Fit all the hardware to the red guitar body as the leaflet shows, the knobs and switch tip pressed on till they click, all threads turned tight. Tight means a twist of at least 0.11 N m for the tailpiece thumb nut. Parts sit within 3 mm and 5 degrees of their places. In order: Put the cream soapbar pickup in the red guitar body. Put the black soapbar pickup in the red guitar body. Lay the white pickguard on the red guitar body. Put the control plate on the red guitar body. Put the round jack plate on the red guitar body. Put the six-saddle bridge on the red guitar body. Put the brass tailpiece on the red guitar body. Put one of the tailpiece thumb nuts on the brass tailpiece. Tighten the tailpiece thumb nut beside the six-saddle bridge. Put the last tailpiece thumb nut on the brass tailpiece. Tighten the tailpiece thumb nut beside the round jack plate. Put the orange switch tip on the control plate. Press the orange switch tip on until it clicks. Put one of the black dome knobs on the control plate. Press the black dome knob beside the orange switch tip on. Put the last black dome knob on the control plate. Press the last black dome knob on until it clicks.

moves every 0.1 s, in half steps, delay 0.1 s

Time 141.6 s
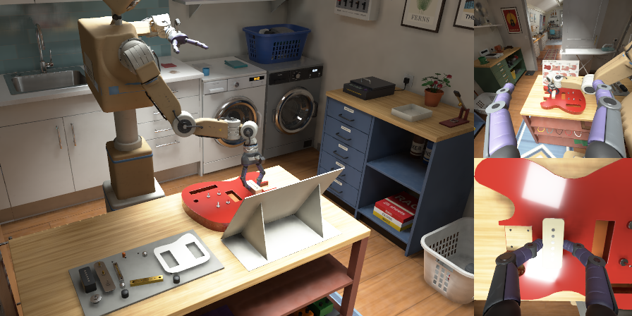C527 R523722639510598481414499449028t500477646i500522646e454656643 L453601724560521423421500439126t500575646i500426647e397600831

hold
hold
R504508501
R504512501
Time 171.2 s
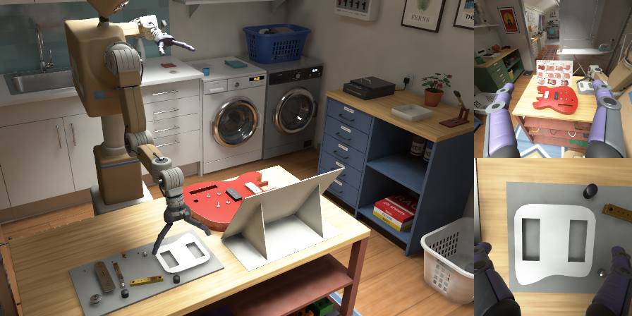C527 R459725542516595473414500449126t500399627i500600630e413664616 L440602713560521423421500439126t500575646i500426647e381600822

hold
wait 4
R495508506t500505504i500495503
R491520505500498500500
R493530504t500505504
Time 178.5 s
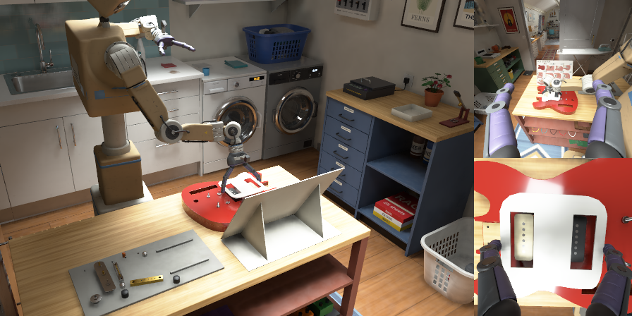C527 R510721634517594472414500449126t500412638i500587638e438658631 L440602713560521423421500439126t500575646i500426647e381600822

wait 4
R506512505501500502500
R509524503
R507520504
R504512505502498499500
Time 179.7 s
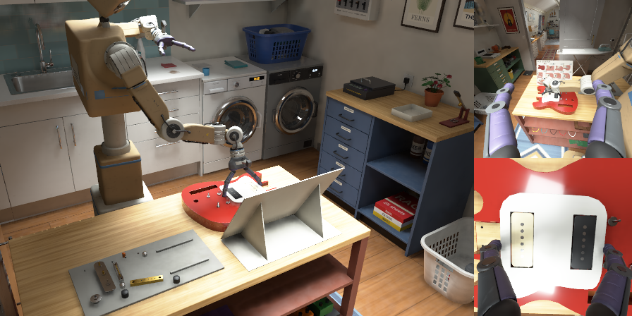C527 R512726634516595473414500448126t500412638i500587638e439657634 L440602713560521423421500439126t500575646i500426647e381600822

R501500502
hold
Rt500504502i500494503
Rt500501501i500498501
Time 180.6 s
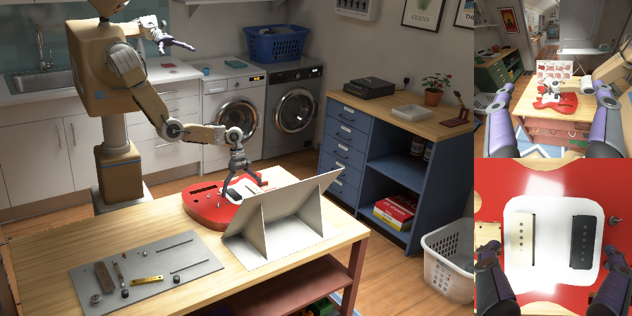C527 R512726634516595473414500448126t500408634i500591635e439657634 L440602713560521423421500439126t500575646i500426647e381600822

Rt500498498
hold
hold
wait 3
R501470502
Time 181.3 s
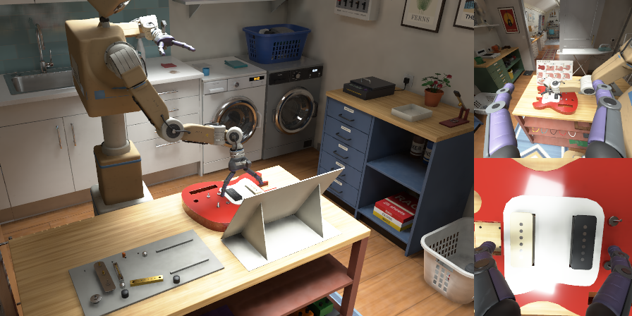C527 R512726634516595473414500448126t500404631i500595633e439657634 L440602713560521423421500439126t500575646i500426647e381600822

R501442502
R501434502
R501438504
R501460502
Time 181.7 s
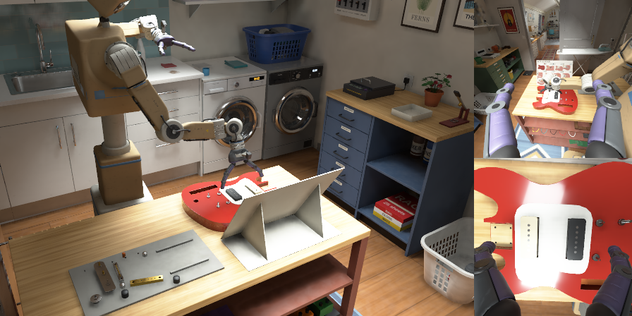C527 R512714634517595474414501448126t500404631i500595633e440657629 L440602713560521423421500439126t500575646i500426647e381600822

hold
hold
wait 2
Rt500503503i500498502
Rt500510508i500491507
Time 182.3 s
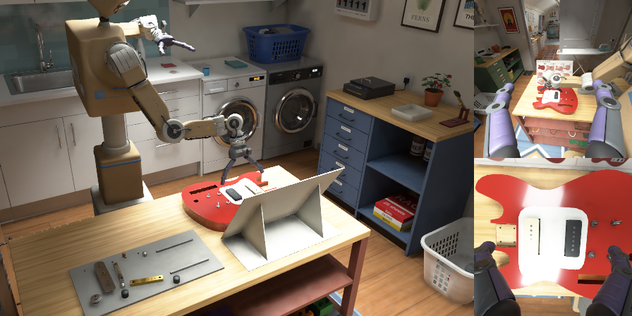C527 R512712634516595473414500448126t500404631i500595633e440656628 L440602713560521423421500439126t500575646i500426647e381600822

R501498504t500516512i500484511
Rt500517511i500482511
Rt500512507i500486508
hold
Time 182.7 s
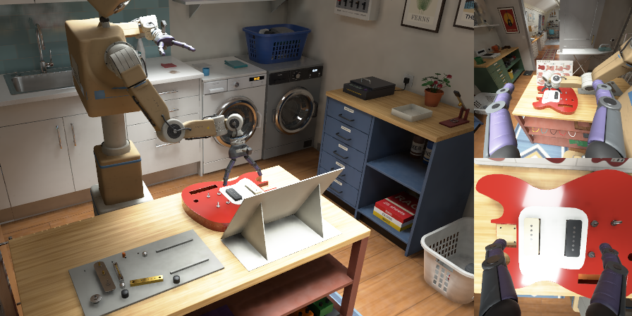C527 R512712634516595473414500448126t500421644i500579644e440656628 L440602713560521423421500439126t500575646i500426647e381600822

hold
hold
R485494479t500506500i500494500
R469490455501502502500t500512500i500488500
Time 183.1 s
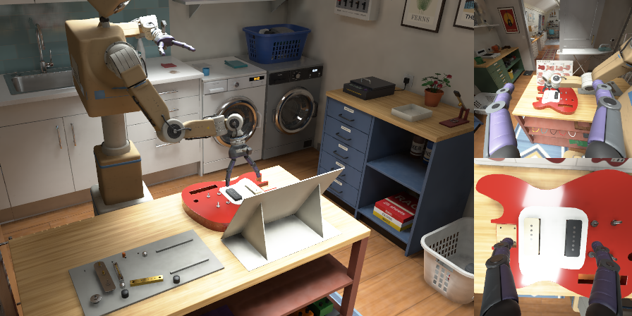C527 R512712634516595473414500448126t500425646i500574647e440656628 L440602713560521423421500439126t500575646i500426647e381600822

R453492429503502503500t500512500i500489500
R439496412506500505500t500510500i500489500
R430498396506500505500t500507500i500489500
R427498393506502505500t500505500i500489500e420520477
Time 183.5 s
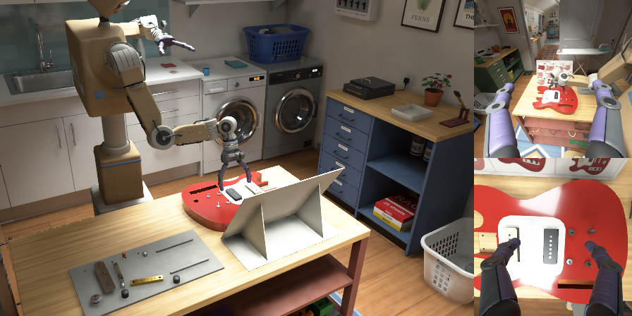C527 R502710619515596476414501449106t500439646i500561647e430660618 L440602713560521423421500439126t500575646i500426647e381600822

R424498387506502505500t500505500i500489500
R421500386506502506500t500506500i500489499
R422500388506502506500t500507500i500489495
R421500392506500506500t500508500i500488490
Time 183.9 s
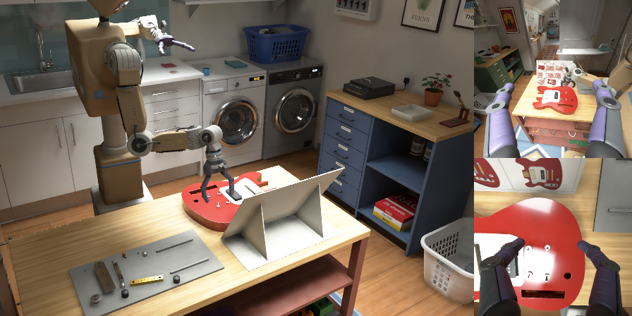C527 R486710595512598482414501450086t500446646i500548647e414663616 L440602713560521423421500439126t500575646i500426647e381600822

R420500391506500506500t500508499i500487485
R420500391506500506500t500508496i500493490
R421500392507500508500t500508493i500497494
R420500395507500508500t500508490i500499498
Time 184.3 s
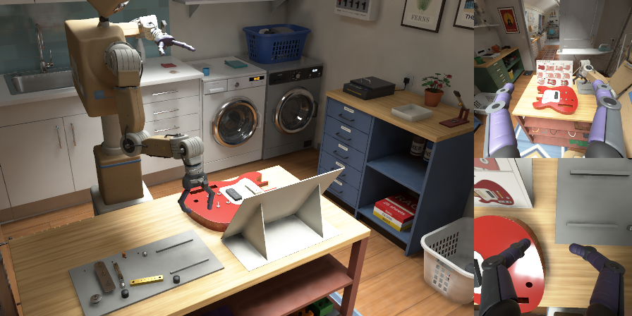C527 R468710571509599488414501450059t500456645i500532633e410665618 L440602713560521423421500439126t500575646i500426647e381600822

R422498396509500508500t500510488i500501500
R423500398509500508500t500511496i500492497
R431506410509500508500t500498502i500499499
R440512420506500506500t500499499i500500499
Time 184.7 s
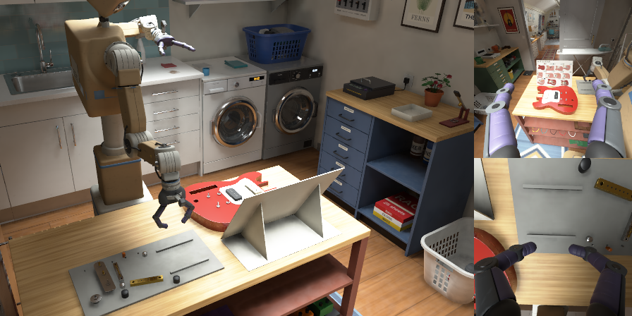C527 R448711545503600496414501450043t500469634i500529631e415660606 L440602713560521423421500439126t500575646i500426647e381600822

R458522444504500505500t500500495
R473530466503500503500t500506497i500492497
R490520488t500499500i500501500
R500506500t500499500i500499500
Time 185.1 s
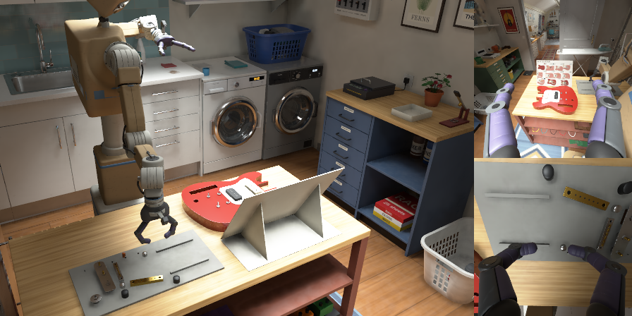C527 R439715534501600500413501450044t500469631i500529630e416656599 L440602713560521423421500439126t500575646i500426647e381600822

Rt500499498i500505502
Ri500503501
hold
hold
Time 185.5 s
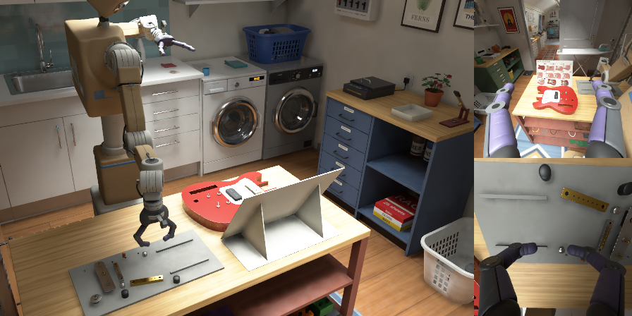C527 R439716533500600500414500450045t500469631i500530631e416656599 L440602713560521423421500439126t500575646i500426647e381600822

R502496506
R500496508
hold
hold
hold
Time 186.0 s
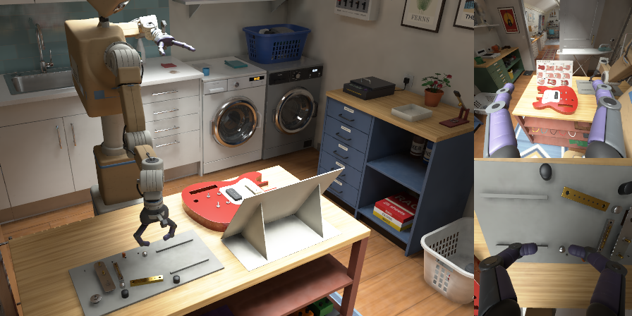C527 R439716534500600500414500450045t500469630i500531631e416656599 L440602713560521423421500439126t500575646i500426647e381600822

B496500500
B486500500
B472499500
B458498501
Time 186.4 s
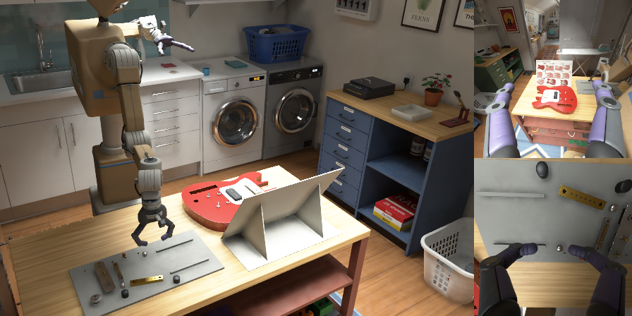C527 R436716533500600499414499450045t500469630i500531631e414656598 L438602713560521423421499439126t500575646i500426647e379600820

B447498501
B441498501
B441498501
L503500510 B445499501
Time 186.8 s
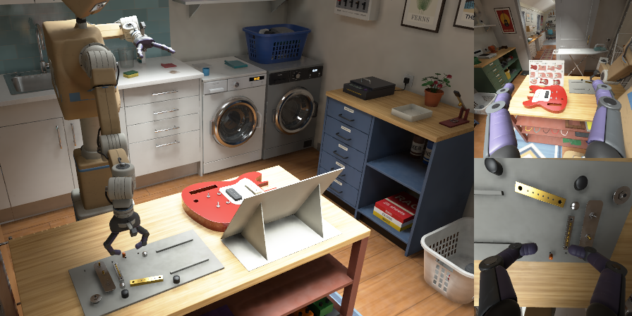C527 R413717520500600500414500450045t500469630i500531631e391655584 L413602699560521423421501439126t500575646i500426647e357599806

B455499500
B468499500
B483499500
hold
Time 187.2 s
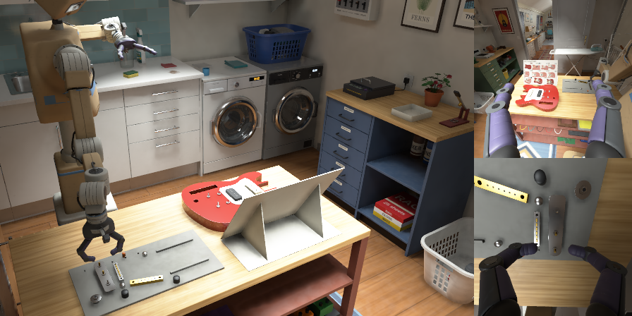C527 R400716514501600500414500450045t500469630i500531631e379656579 L401602693560521423421500438126t500575646i500426647e345599801

hold
hold
hold
hold
